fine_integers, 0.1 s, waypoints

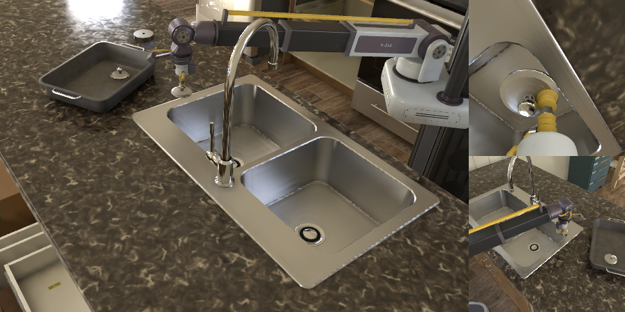R 857 375 235, 0 0 -100, 42 -91 0, 0. Camera 540 1726 1056, 8 -78 -62, -99 -14 5
85735,37475,23478,30664,6787,16,0

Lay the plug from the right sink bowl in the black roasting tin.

90926,35961,25770,30777,6250,15,0
